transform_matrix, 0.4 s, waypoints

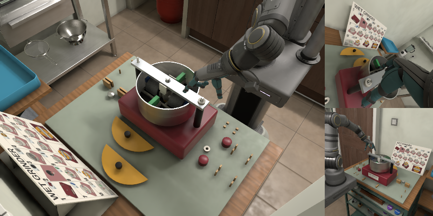R 456 1 266, 2 -4 -100, 49 -87 4, 60, tips 12 -10 103, 13 89 104, 5 36 64. Base. Camera 883 211 828, -45 -38 -81, -64 76 0
matrix: 0.870 0.493 0.018 0.456 0.493 -0.869 -0.039 0.001 -0.003 0.042 -0.999 0.266; gripper: 0.060; thumb: 0.012 -0.010 0.103; index: 0.013 0.089 0.104; middle: 0.005 0.036 0.064
base: 0.000 0.000 0.000

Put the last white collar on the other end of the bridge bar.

matrix: 0.868 0.496 0.014 0.461 0.496 -0.868 -0.037 0.018 -0.006 0.039 -0.999 0.271; gripper: 0.042; thumb: 0.013 0.002 0.105; index: 0.012 0.072 0.105; middle: 0.006 0.037 0.063
